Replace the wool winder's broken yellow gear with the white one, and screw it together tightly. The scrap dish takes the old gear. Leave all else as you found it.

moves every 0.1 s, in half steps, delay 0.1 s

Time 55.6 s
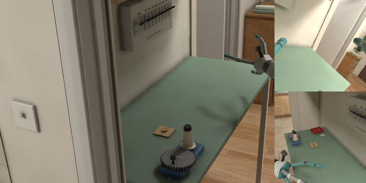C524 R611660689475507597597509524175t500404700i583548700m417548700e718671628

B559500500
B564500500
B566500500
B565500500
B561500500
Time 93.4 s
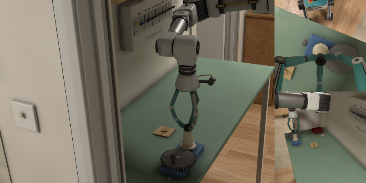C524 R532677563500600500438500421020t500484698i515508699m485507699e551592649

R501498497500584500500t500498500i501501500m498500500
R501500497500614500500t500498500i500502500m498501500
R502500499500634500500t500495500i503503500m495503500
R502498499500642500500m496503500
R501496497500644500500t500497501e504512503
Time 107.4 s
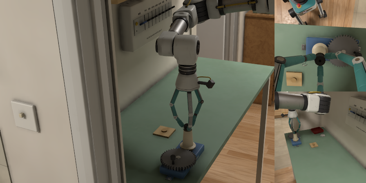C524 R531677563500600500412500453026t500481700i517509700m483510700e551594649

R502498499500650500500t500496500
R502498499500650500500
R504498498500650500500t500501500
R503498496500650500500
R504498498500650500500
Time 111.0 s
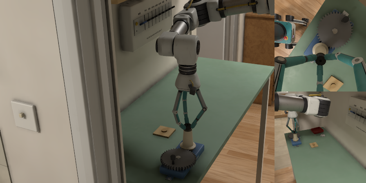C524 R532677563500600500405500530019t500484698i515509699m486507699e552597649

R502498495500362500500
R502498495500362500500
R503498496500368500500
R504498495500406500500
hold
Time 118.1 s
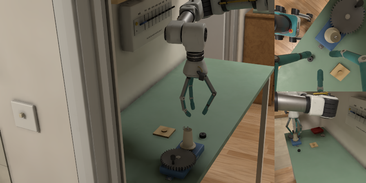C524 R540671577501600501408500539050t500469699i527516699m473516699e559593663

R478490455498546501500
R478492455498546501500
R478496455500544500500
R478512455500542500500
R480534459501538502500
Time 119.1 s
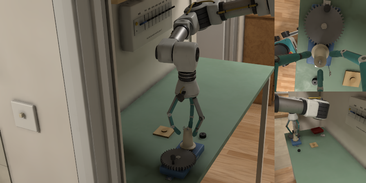C524 R531684563500600501437500578050t500469699i527516699m473516699e552601648

hold
hold
hold
Rt500502500i498499500m502499500
Rt500507500i493496500m507496500
Rt500511500i490494500m510494500
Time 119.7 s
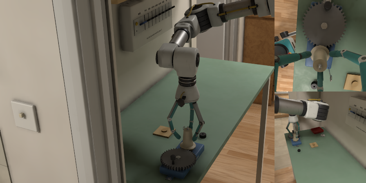C524 R531687563500600501437500578050t500469699i527516699m473516699e553604648

Rt500501500i498499500m502499500
Rt500505499i493496498m507496498
Rt500510497i487493496m513492496
Rt500516496i482490494m518490494
hold
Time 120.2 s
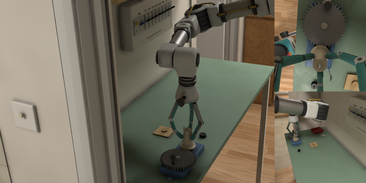C524 R531687563500600500437500578029t500478699i518510699m482510699e553604648

hold
Ri484490494
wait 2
R503474496
R503448496
R501424497
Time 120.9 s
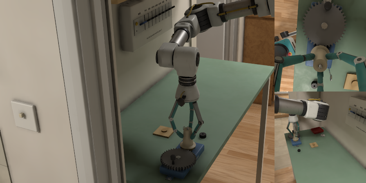C524 R531685563500600500437500578028t500480698i517510699m483510699e553603648

R502414499
R502410499
R505412504
R517430527
R531450556
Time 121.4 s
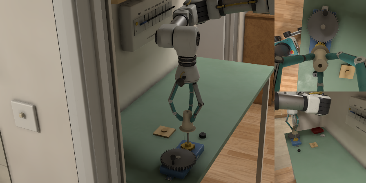C524 R532668564500600500437500578028t500480698i517510699m483510699e552595649

R545478587
R553496608
R557510617
R559514620
R560516618
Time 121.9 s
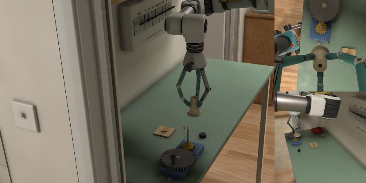C524 R541665584499600500437500578028t500480698i517510699m483510699e561592667

R560516618
R559514616
R558518614
R551542597
R540570576e591504557
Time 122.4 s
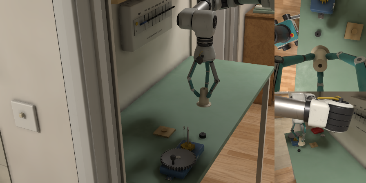C524 R553669610500600500437500578028t500480698i517510699m483510699e583591690

R524598544e552518528
R511612519e523528508
R504604503t500511497m517491494
R501584497
R503558496
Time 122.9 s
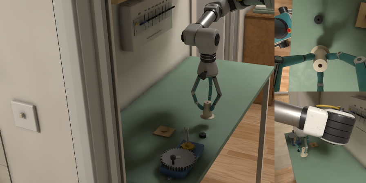C524 R557690618500600500437500578028t500479699i518510699m483510699e593595695

R504540498
R504522498
hold
hold
hold
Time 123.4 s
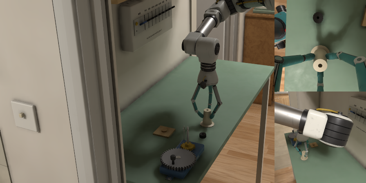C524 R557697618500600501437500578028t500479699i518510699m483510699e593599694

Rt500509498i488493496m513493496
Rt500503499i496498499m504498499
Rt500499500i501500500m499500500
Rt500499500i501501500m499501500
Rt500498500i501501500m499501500
Rt500498500i502501500m498501500
Rt500495500i504502500m496502500
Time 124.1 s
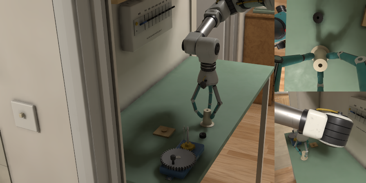C524 R557697618500600500437500578033t500477699i520512699m481512699e593599694

Ri504502500m495502500
Rt500497500i503502500m496502500
Rt500498500i502501500
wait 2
R501492497
R501468497500502500500
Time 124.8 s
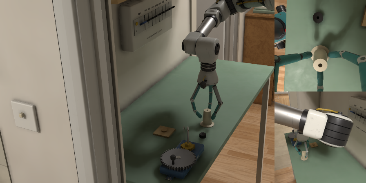C524 R557697618500600500437500578044t500471699i525514699m475514699e593599694

R503438496
R500406491
R495388478500502500500
R477402446500506500500
R462428414500508500500e417488450
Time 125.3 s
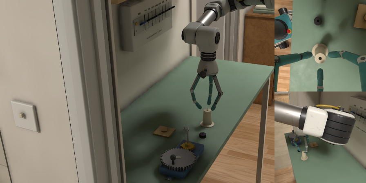C524 R557684617500600500438500579044t500471699i525514699m475514699e593595695

R449458387502508499500
R443470376502508499500
R444476373500508500500
R444478373500508500500
R445478375498508501500
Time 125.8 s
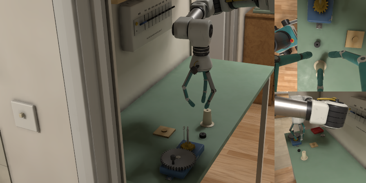C524 R546673595501600501443500582044t500471699i525514699m475514699e571595679

R445480375498508501500
R446492377498510501500
R451510386501508502500
R465552416501506502500
R483590452
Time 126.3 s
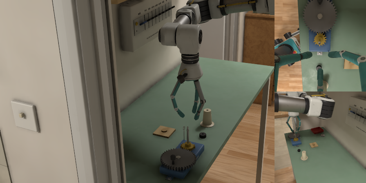C524 R534671569501600500448500586044t500471699i525514699m475514699e554597654

R496612484
R501606497
R502582499
R502558499
R503530496
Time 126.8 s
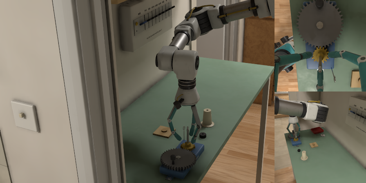C524 R532691563501600501450500586044t500471699i525514699m475514699e554607647

hold
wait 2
R502498499
hold
Rt500504500i496498500m504498500
Rt500510500i491495500m509495500
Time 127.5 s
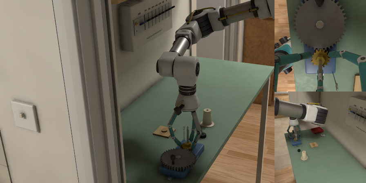C524 R532695563500600500449500586044t500471699i525514699m475514699e554609647

Rt500510501i491494501m510494501
Rt500510500i491494500m510494500
Rt500502500i499499500m501499500
Rt500505499i493496498m506496498
Rt500509497i488494495m511494495
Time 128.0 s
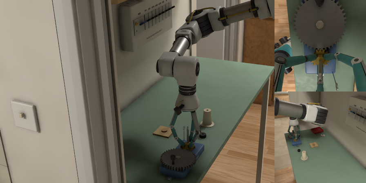C524 R531695563500600500449500586020t500483699i515508699m486508699e554609647

Rt500513496i484491494m516491494
hold
hold
R504474498t500510497
R504450498
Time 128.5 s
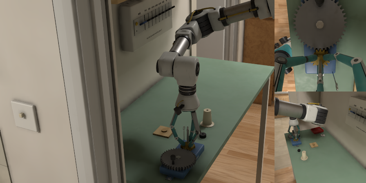C524 R532695563500600500449500586015t500486698i512507699m488507699e554609647

R501424497
R501416497
R501412497
R501412497500500500500
R496412497
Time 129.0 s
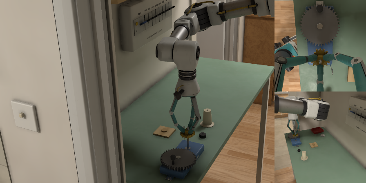C524 R531680563500600500449500586015t500486698i512507699m488507699e553602648

R484418500500498504500
R456440504500496512500
R423466506499492519500
R397490509497490524500
R383504512497488527500
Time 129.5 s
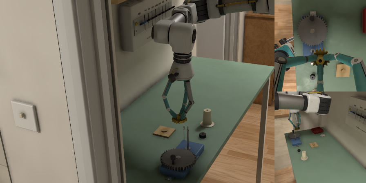C524 R522667564493600499447497585015t500486698i512507699m488507699e551594649

R379510512496488530500
R377512513497488531500
R377512513498488533500
R377514513498488533500
R379516512495486532500
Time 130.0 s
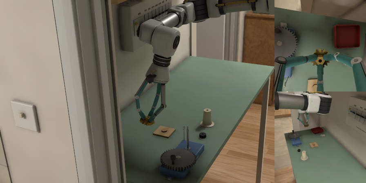C524 R494669566472596495441487580015t500486698i512507699m488507699e552593650

R379520512496488530500
R383534512497488527500
R388550509497490524500
R404570507499494519500
R419580506498496513500
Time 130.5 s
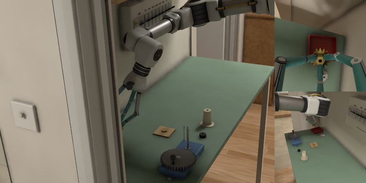C524 R467676569455589490438477575015t500486698i512507699m488507699e551597648

R443574504
R462558502
R481532499
hold
hold
